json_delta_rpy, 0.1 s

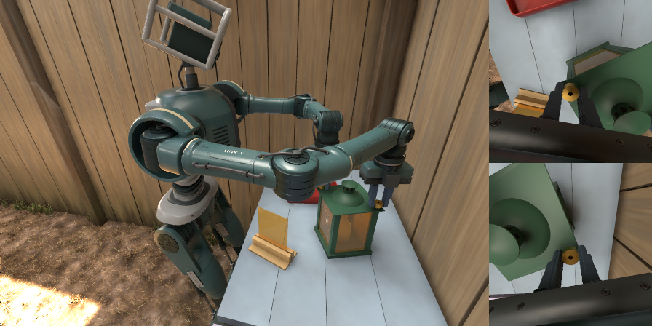R 578 -55 197, 0 1 -100, 98 18 0, 25. L 430 16 197, 0 1 -100, 94 -33 0, 23. Base. Camera 385 -665 614, -27 85 -45, 96 27 -6

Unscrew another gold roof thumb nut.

{"right": {"position": {"x": -0.4, "y": 0.9, "z": 0.0}, "rotation": {"roll": 0.1, "pitch": -0.2, "yaw": -7.4}, "grip": 0.36}, "left": {"position": {"x": 0.0, "y": -0.1, "z": 0.0}, "rotation": {"roll": 0.4, "pitch": 0.0, "yaw": -7.5}, "grip": 0.35}}
